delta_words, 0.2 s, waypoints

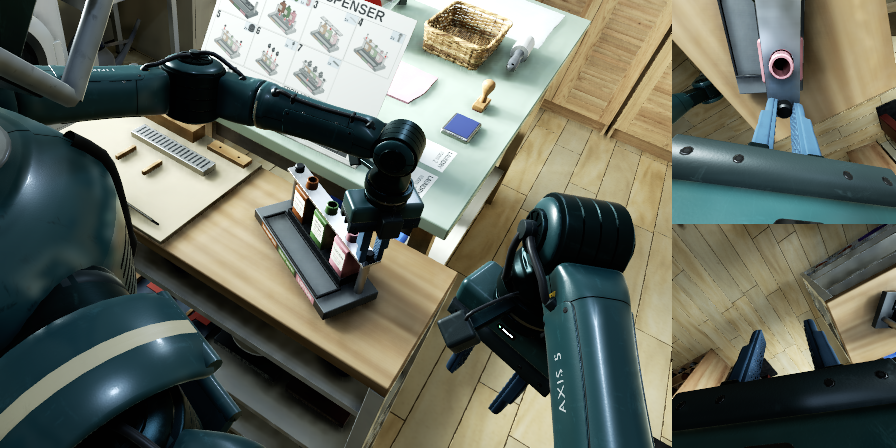R 223 460 278, 0 100 0, -66 0 75, 46. L 156 612 583, 2 100 0, 97 -2 26, 17. Base. Camera 1536, 11 69 72, 99 -16 0

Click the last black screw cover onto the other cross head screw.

R right 1 down 1 away 1 tipaway 0 L right 1 down 11 near 1 tipaway 0 close 17 B500500500
